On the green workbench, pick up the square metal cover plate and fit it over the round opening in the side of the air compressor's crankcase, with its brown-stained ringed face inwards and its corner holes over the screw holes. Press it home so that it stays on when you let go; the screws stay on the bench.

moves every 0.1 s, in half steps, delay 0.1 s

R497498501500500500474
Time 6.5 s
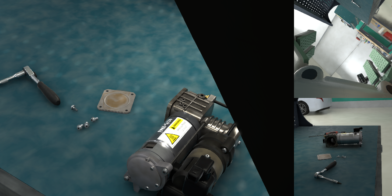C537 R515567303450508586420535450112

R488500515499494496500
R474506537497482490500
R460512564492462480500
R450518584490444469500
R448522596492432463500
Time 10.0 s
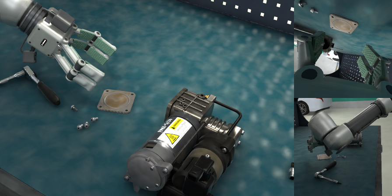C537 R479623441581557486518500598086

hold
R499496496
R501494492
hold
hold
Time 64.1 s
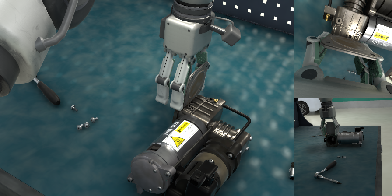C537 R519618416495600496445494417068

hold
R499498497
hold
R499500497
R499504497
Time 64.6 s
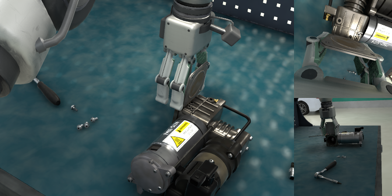C537 R519618417495600496445494417069

R499506497
R497508497
R497508497
R497508497
hold
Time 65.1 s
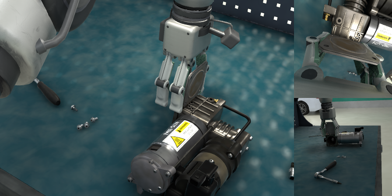C537 R519619416495600496445494417069

hold
R499500497500500500490
R499498497
R499496497
R497486501
R492478504
R478476513
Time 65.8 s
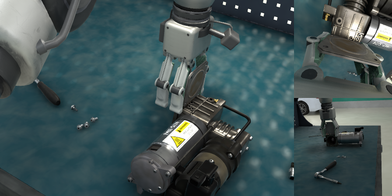C537 R519619417495600496445494417068

R465486521502500501500
R462510522
R467536514504502501500
R478552507
R487556502504500501500
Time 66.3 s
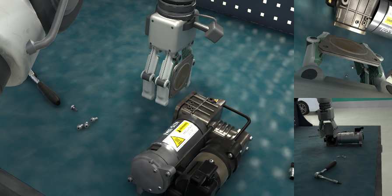C537 R512620421495600497445494417068

R492558499
R493554495
R495544496
R497530497
R497512497
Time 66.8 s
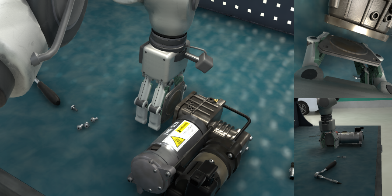C537 R510635422494600498445495417068

hold
R499496497
hold
R504496495
R523498483
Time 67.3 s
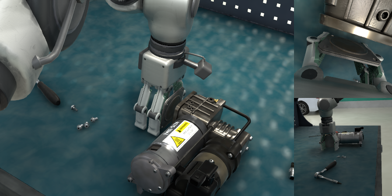C537 R510637422494600498445495417068

R541500470
R533500474
hold
R506498500
R500500500508500496493
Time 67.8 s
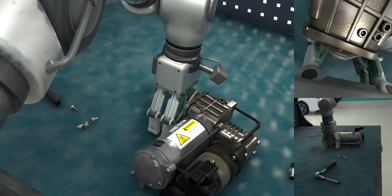C537 R516637417493600497444493417058

hold
hold
hold
R499496497
hold
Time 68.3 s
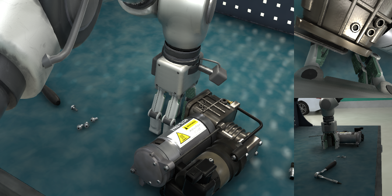C537 R516637417494600499444496417060

hold
hold
hold
hold
hold
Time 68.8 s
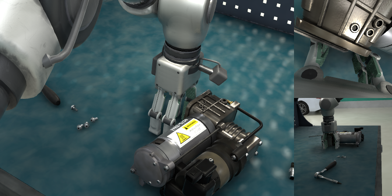C537 R516637417494600499444496417060

R498486499500500500506
R498476499501502498510
R497470501498512495500
R494472504495524490513
R489480502496528488500
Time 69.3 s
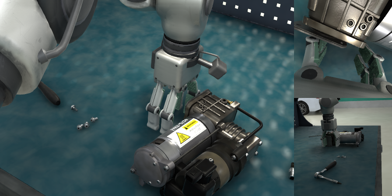C537 R516634418496600498440496420073

R485490499496528488503
R487494500496528488500
R489492507494530487500
R494490511494532487500
R496492511494532487500
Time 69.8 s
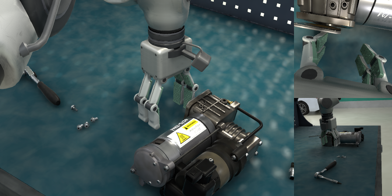C537 R513631419506600493421500439076

R496492511494532487500
R498494512494532487500
R502492513495532485500
R502494511494530487500
R504492508495524490500
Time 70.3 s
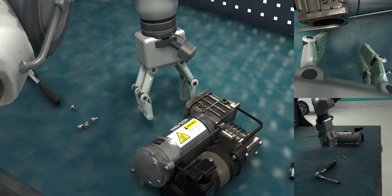C537 R513630423514598484407508464076

R506492500496516492500
R508492496
R506494494
R505498493
R502498494
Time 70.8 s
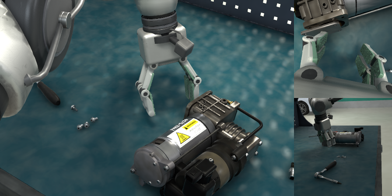C537 R515630423517597481404511473076

R502498494
hold
hold
hold
R502498494
R501496492
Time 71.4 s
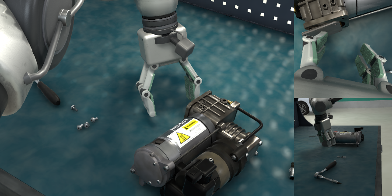C537 R515630423517597481405511472076

R500496489
R496494488
R494494487
R496494488
R495494490
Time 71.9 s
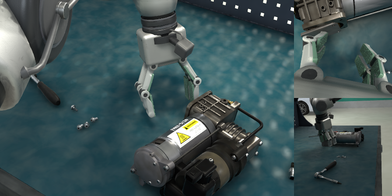C537 R515629422517597481405511472076

hold
R498496493
hold
hold
R499498497
R496496499
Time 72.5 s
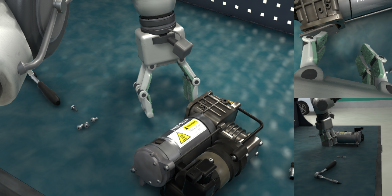C537 R514629421517597481405511472076

R494496500
R493496502
hold
hold
hold
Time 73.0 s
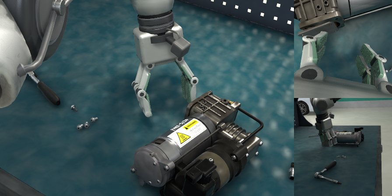C537 R513629422517597481404511473076

R497496508499488504484
R496496518495470507469
R500500523493444512500
R505502521491424518460
R510500519492412523460
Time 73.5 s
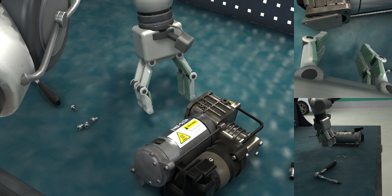C537 R513629425516597481412505453076

R509502516496408524460
R508502514499406525479
R509500512502406524500
R510500512504406523500
R509502510507406522500
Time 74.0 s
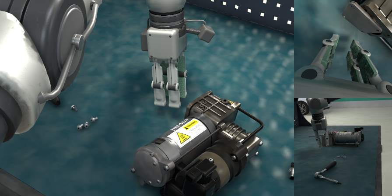C537 R515630430508599488474491404030

R507502509510406521500
R508502507510406519500
R508502507513406516500
R509504505514406514500
R511502506516404510500
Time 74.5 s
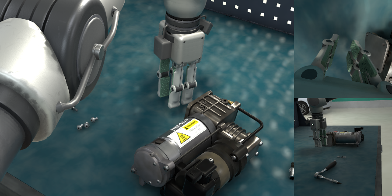C537 R518632433496600499554501416030

R511504504515404505500
R508502503515404501500
R510502502513404498500
R511504500511404498500
R513504498510406495500
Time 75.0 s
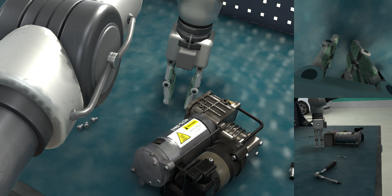C537 R521633434490599505598511486030

R513506494510408495500
R515506493508418495500
R520506486506446496500
R519504482503474497500
R514500484
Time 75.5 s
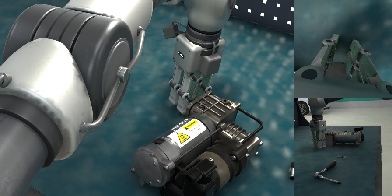C537 R525636433490599506583505555030

hold
R499498497500500500500
hold
hold
hold
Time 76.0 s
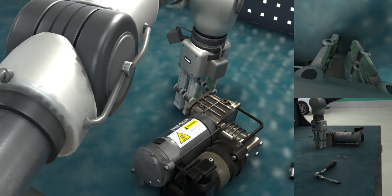C537 R527636432490599506581505558030

R500496494
R503496491
R504496489
R506496489
R505496491
R505498493
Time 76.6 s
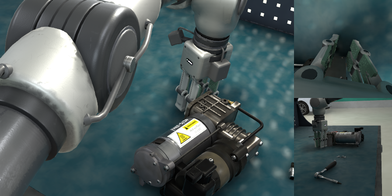C537 R528636430490599506581505558030

R503498492
R499496497
hold
hold
hold
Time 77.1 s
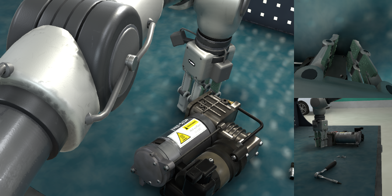C537 R529636429490599506581505558030

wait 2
R497496497
R498496495
R498496493
R496496492
R494494494
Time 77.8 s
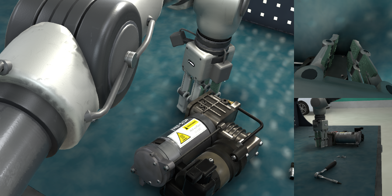C537 R529636429490599506581505558030

R492490493499500502500
R493488491
R493488489
R493490489497500501500
hold
